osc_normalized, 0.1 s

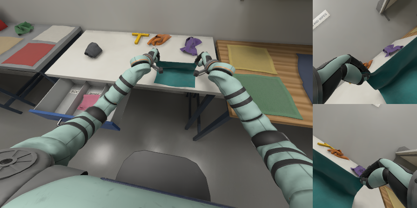R 669 -109 915, 51 30 -81, 85 0 53, 0, tips 12 39 102, 17 44 104, 4 44 104. L 667 106 914, 52 -17 -84, -85 0 -53, 0, tips 13 -39 102, 17 -45 104, 4 -45 104. Base. Head 10 50. Camera 159 13 1305, 49 11 -87, 17 -98 -3

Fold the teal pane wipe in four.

[-0.071, -0.001, -0.037, 0.004, -0.087, 0.013, 1.00, 0.000, 0.000, 0.000, 0.000, 0.000, 0.000, 0.000, 0.000, 0.000, -0.056, -0.005, -0.043, 0.002, -0.077, 0.000, 1.00, 0.000, 0.000, 0.000, 0.000, 0.000, 0.000, 0.000, 0.000, 0.000, 0.000, 0.000, 0.000, 0.000, 0.000]
